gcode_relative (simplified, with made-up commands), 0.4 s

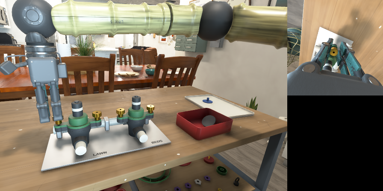R 685 407 919, -1 0 -100, 100 -9 -1, 23. Camera 221 424 1105, 79 -53 -31, -55 -83 4

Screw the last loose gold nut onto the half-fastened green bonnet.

G91 G1 X9.6 Y-6.1 Z-0.1 A-0.3 B0.1 C-44.5 S19.3
